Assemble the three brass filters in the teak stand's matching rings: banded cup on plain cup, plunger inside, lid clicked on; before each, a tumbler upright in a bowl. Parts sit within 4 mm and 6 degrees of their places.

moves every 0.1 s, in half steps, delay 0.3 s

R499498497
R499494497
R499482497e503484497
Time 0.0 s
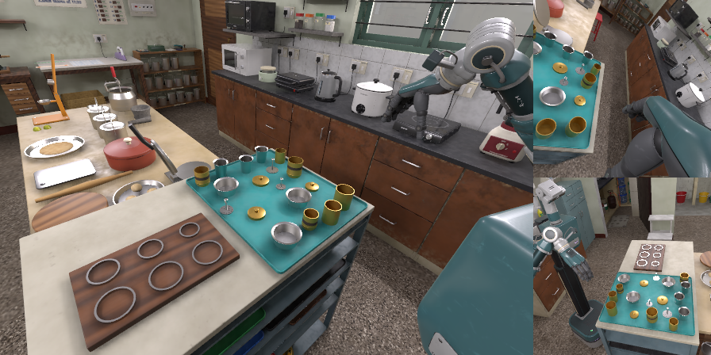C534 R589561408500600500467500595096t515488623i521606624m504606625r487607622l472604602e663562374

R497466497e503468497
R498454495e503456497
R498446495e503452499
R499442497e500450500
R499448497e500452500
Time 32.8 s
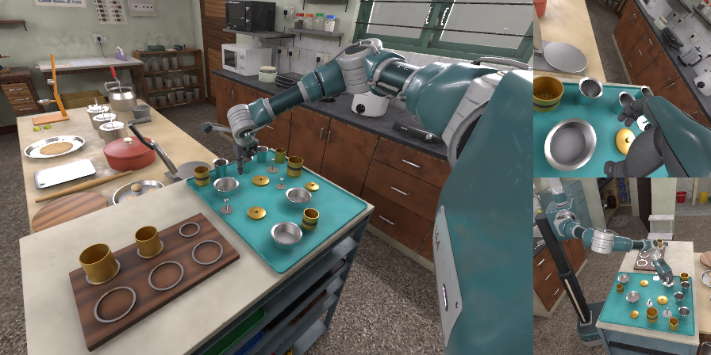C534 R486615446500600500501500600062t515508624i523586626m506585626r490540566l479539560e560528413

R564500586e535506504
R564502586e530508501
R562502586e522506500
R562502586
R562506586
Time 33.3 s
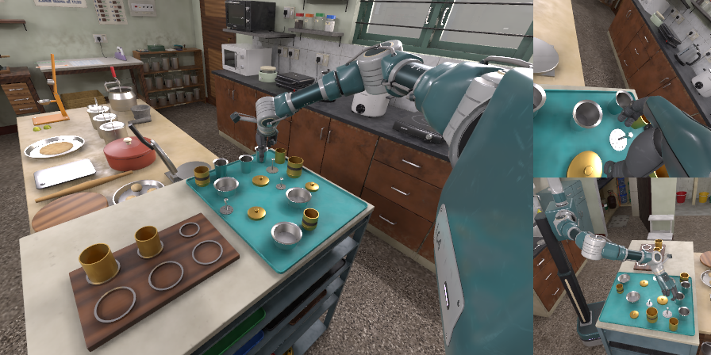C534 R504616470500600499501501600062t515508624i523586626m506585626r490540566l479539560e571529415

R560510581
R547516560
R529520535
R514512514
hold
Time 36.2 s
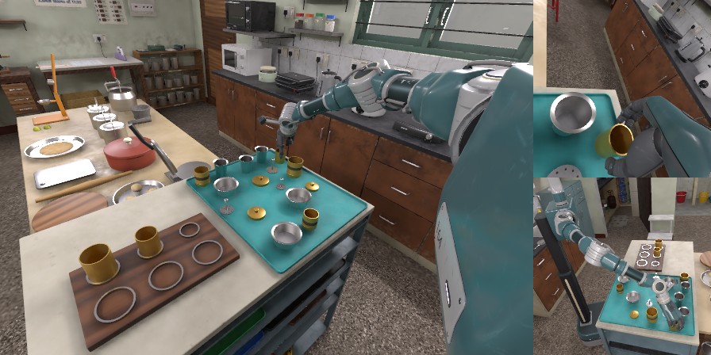C534 R521629496500600500501500600051t515514624i524580626m506580625r490540566l478539560e567539413

Rt500504500i500494500m500495500
Rt500499500i500499500m500495500
Rt500506499i499497499m500498499r500500499l500500499
Rt501514497i499494498m500496498r500500497l501500497
Rt501520496i499491498m500494497
Rm500493498r500500497l501501497
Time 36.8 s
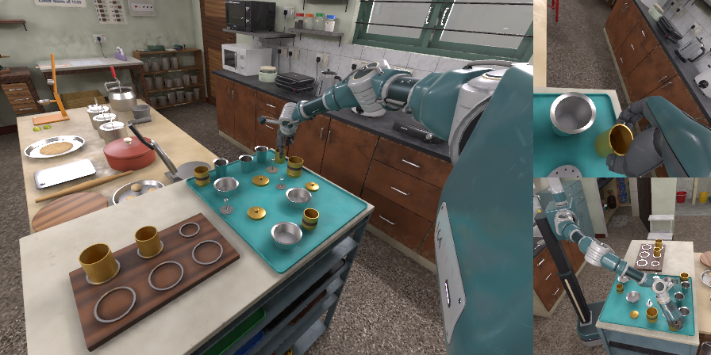C534 R521629496500600500501500600042t515516625i524574626m506572626r490540566l478539560e567539414

Ri499490499m500491498r500500497l501501497
R502492494i499490498r500500497
R500472494r500500497l500500498
R499448493503498499500
R494426478503496499500m500492498r500501497l500500498
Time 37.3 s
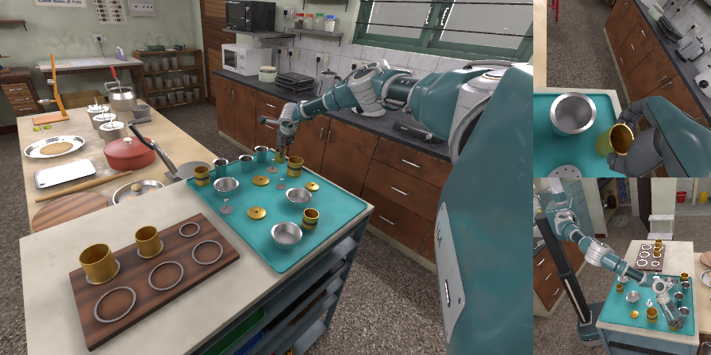C534 R521629496500600500501500600039t515519624i524573626m506573625r490540562l479540555e567539414

R488416456500492500500
R477434430500490500500
R468460409500492500500r499501498l500501499
R459484399500492500500
R457496398498492499500
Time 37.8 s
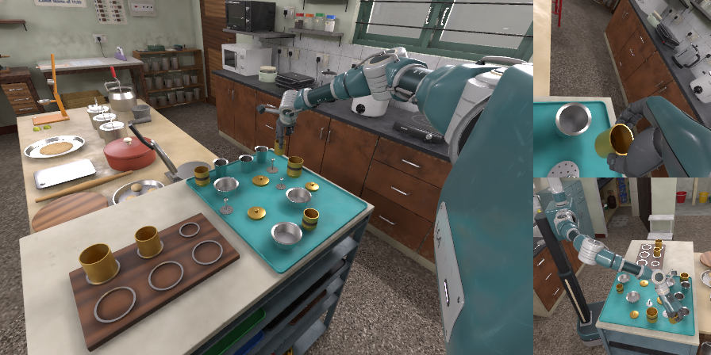C534 R519613490500600501497499600039t515519624i524573625m506572625r490541558l479540553e579530414

R460502397498492499500r500502499l500501499
R460502397500494500500
R460502397500494500500
R457500398498492499500
R454500401498492499500
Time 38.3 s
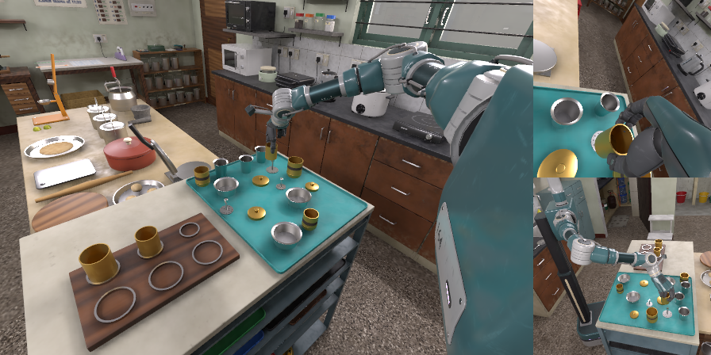C534 R507610464500600501490499599039t515519624i524573625m506572625r490543556l478541551e582528414

R451500402500492500500
R448502404500494500500
R445502407498494499500
R442500409498492499500
R441500411500492500500
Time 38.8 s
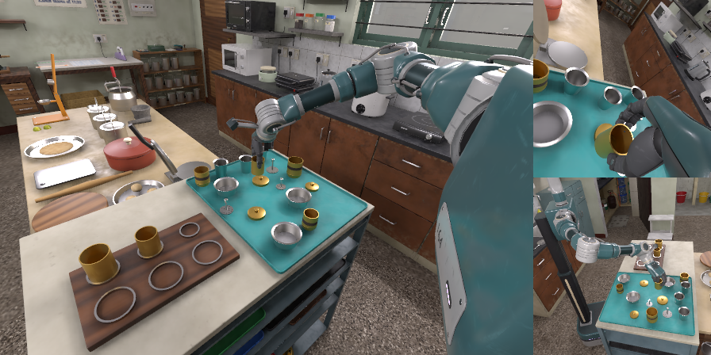C534 R494611438500600501483499599039t515519624i524573625m506572625r490543556l478542551e573529415

R438500412500492500500t502518496
R434500413500492500500
R431500416500492500500
R429502419500492500500
R429502419500494500500
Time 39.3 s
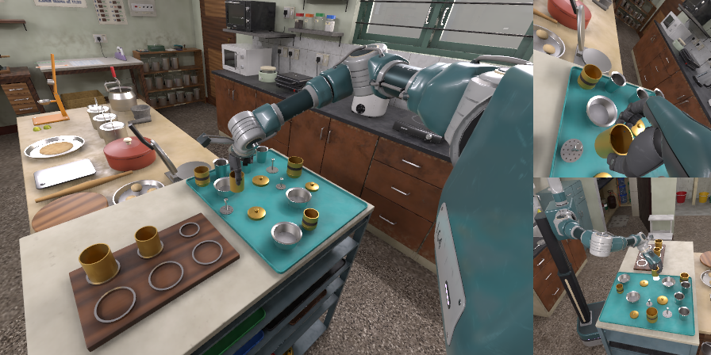C534 R477612414500600501477500597039t515519624i524573625m506572625r490543556l478542551e553531412

R431504420499494502500
R432516423499492502500e404474448
R440530430500492500500e410484444
R457532452500494500500
R483540474
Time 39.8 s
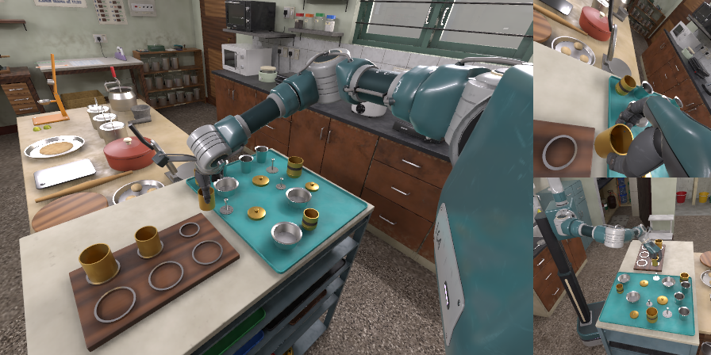C534 R458613393500600500470500596039t516519624i524573625m506573625r490543556l478542551e530531402

R497526492499498502500
hold
hold
hold
hold
